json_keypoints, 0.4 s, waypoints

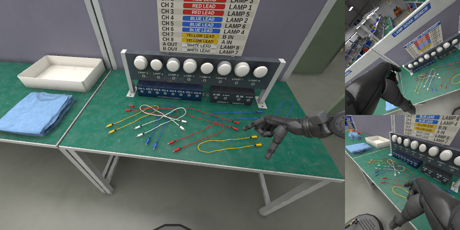R 369 -280 1036, -19 48 -85, 96 29 -5, 72, tips 15 -12 123, 15 106 124, 6 44 74, -10 40 66, -21 39 60. L 422 108 1590, -1 0 -100, -100 0 1, 72, tips 15 12 123, 15 -106 124, 6 -44 74, -10 -40 66, -21 -39 60. Base. Head 0 47. Camera 70 -2 1485, 68 0 -73, 0 -100 0
{"right": {"points": [392.2, -338.6, 1138.6, 325.5, -293.9, 1038.3, 413.2, -267.1, 1033.9], "thumb": [15.1, -12.3, 123.0], "index": [15.4, 105.5, 123.8], "middle": [5.9, 43.5, 74.5], "ring": [-10.1, 40.0, 66.3], "little": [-21.1, 38.8, 59.9]}, "left": {"points": [422.8, 107.7, 1710.0, 376.3, 107.8, 1590.2, 468.2, 107.8, 1589.7], "thumb": [15.1, 12.3, 123.0], "index": [15.4, -105.5, 123.8], "middle": [6.0, -43.6, 74.4], "ring": [-9.8, -40.0, 66.4], "little": [-21.4, -38.9, 59.6]}, "base": [0.0, 0.0, 0.000], "head": [0.001, 0.821]}

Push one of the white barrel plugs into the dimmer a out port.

{"right": {"points": [372.9, -334.8, 1129.1, 305.7, -292.5, 1028.3, 392.7, -264.8, 1023.3], "thumb": [14.9, -12.0, 123.1], "index": [15.6, 105.6, 124.2], "middle": [5.8, 43.1, 74.7], "ring": [-10.1, 40.0, 66.0], "little": [-21.7, 38.7, 60.3]}, "left": {"points": [422.8, 107.8, 1710.1, 376.4, 107.9, 1590.3, 467.8, 107.8, 1589.8], "thumb": [15.0, 12.0, 123.1], "index": [15.6, -105.6, 124.2], "middle": [5.7, -43.1, 74.7], "ring": [-9.8, -40.1, 66.5], "little": [-21.6, -39.1, 59.2]}}
